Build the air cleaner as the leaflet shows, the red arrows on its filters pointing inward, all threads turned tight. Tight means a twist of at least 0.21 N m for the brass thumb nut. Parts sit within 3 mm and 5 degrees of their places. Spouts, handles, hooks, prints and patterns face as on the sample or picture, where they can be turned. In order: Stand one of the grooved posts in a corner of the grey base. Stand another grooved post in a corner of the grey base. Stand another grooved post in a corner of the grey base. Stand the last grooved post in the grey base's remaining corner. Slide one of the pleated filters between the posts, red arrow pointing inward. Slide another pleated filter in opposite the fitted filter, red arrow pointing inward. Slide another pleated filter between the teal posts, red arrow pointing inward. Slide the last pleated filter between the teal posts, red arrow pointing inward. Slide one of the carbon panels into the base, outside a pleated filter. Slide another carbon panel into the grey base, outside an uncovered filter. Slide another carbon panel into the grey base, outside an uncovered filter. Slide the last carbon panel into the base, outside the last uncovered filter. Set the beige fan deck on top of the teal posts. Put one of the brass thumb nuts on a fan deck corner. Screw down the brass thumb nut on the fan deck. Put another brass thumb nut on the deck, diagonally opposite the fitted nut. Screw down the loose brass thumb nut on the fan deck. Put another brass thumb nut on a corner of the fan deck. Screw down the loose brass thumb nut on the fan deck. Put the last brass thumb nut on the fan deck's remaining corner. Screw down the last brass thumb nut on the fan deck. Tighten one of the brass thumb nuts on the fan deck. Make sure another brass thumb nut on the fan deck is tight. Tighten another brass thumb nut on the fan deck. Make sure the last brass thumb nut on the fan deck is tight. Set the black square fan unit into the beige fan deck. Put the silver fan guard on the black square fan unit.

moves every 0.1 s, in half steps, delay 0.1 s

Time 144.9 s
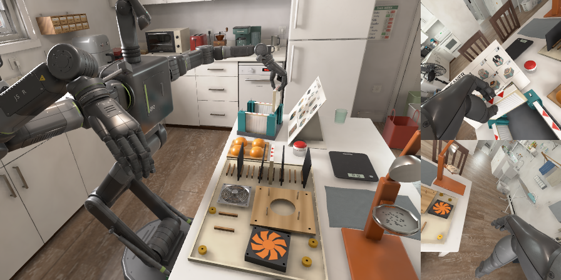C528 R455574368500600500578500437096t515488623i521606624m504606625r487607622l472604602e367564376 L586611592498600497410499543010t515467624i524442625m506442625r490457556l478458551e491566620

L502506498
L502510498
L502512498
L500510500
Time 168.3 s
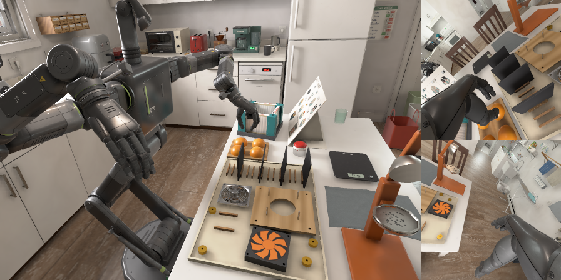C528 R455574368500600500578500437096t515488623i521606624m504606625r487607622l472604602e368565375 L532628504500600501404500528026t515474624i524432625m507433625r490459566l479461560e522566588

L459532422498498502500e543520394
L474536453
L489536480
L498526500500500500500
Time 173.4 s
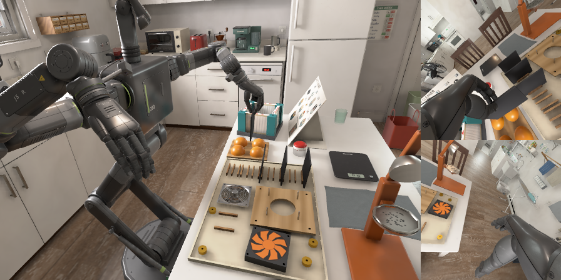C528 R454574368500600500578500437096t515488623i521606624m504606625r487607622l472604602e367563376 L547610526500600501405500531001t515462624i524446625m506446626r490458556l478459551e503562611

L561474592500506500500e441510544
L563474592e451510534
L563474590502504500500e461506526
L563476590502506500500
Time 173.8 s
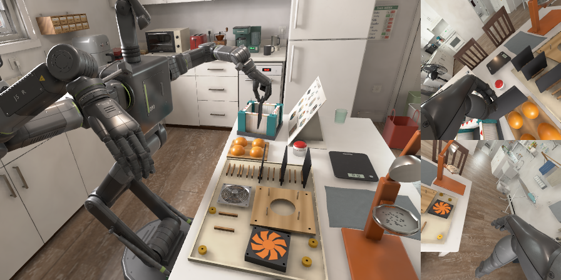C528 R454574368500600500578500437096t515488623i521606624m504606625r487607622l472604602e367564376 L558605543500600500406500533001t515462624i524446625m506446626r490457556l478458551e493563618

L563480592500506500500
L563482592500506500500
L561484592502506498500
L563486590502506498500
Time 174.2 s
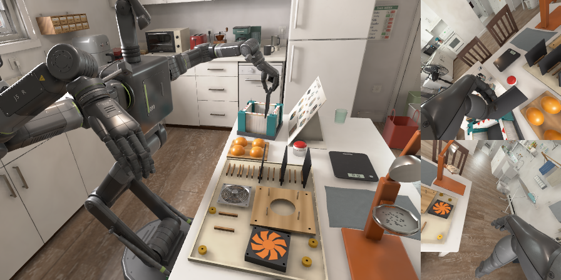C528 R454574368500600500578500437096t515488623i521606624m504606625r487607622l472604602e367564376 L571601562499600501407499537001t515462624i524446625m506446626r490457556l478458551e489564621

L563490592500506500500t501489496m500507496
L563494592500506500500
L560504588
L552518576502502498500
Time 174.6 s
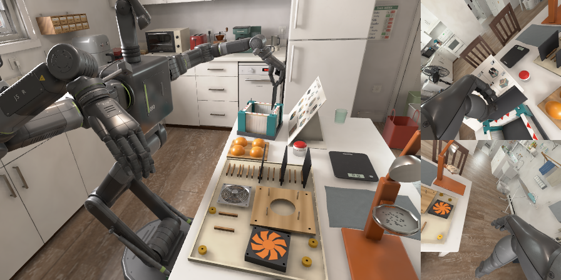C528 R455574368500600500578500437096t515488623i521606624m504606625r487607622l472604602e367564376 L584600583499600501409499541001t516463624i524446625m507447625r490457556l478458551e492564619

L537528553
Re502500500 L520534526e507498495
L507530507
L502512498500500500500
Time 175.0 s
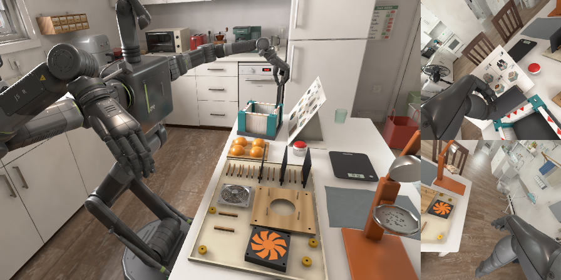C528 R455574368500600500578500437096t515488623i521606624m504606625r487607622l472604602e367564376 L589606590500600501409499542001t516463624i524446625m507447625r490457556l478458551e493564618

L500502498
hold
hold
hold
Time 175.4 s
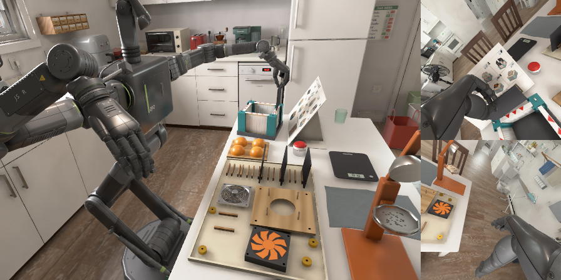C528 R455574368500600500578500437096t515488623i521606624m504606625r487607622l472604602e367564376 L589607590499600501409499542001t516463624i524446625m507447625r490457556l478458551e493564618

hold
L501498496
hold
L501498496
hold
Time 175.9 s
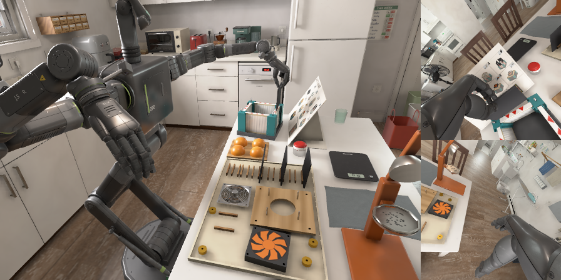C528 R455574368500600500578500437096t515488623i521606624m504606625r487607622l472604602e367564376 L589606590499600501409499542001t516463624i524446625m507447625r490457556l478458551e493564618

hold
hold
L504512501496508499500
L508522503490516500500
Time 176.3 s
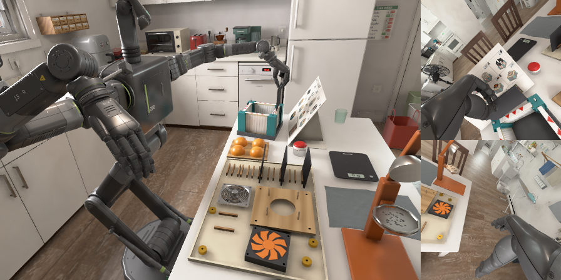C528 R454574368500600500578500437096t515488623i521606624m504606625r487607622l472604602e367564376 L590608590500600499411500545001t516463624i524446625m507447625r490457556l478458551e494564618

L506520503
L504506501
hold
hold
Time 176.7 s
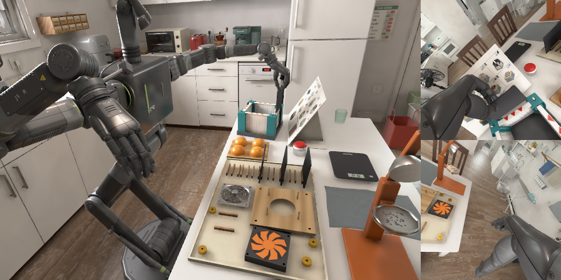C528 R455574368500600500578500437096t515488623i521606624m504606625r487607622l472604602e367564376 L590610590499600496412501548001t516463624i524446625m507447625r490457556l478458551e494565617

hold
L500500498500502500500
L502502498
L502504500
L502508500
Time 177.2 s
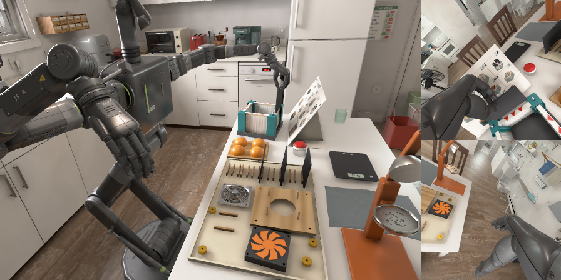C528 R455574368500600500578500437096t515488623i521606624m504606625r487607622l472604602e367564376 L590610590499600496413501549001t516463624i524446625m507447625r490457556l478458551e495565617

L500510498
L500510498
L502506502
L505504507
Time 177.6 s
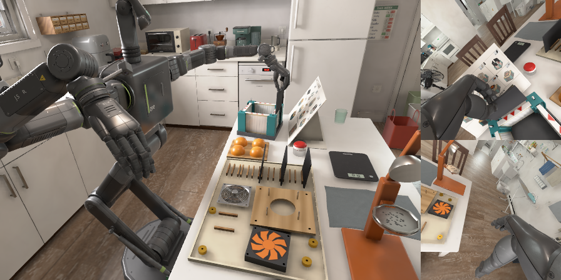C528 R455574368500600500578500437096t515488623i521606624m504606625r487607622l472604602e367564376 L590612591499600497413501549001t516463624i524446625m507447625r490457556l478458551e494566617

L504504503
L500506498502500500500
L499508496
L499510494504500499500t500489497m499507496
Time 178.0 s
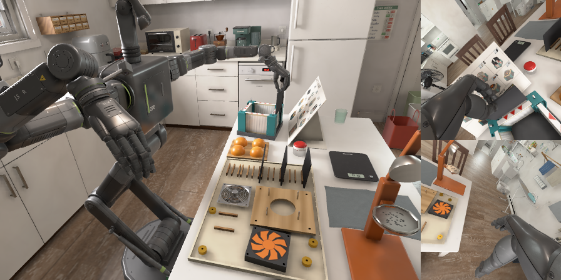C528 R455574368500600500578500437096t515488623i521606624m504606625r487607622l472604602e367564376 L590614591499600497413501549001t516463624i524446625m507447625r490457556l478458551e495566617

L499510494
hold
hold
hold
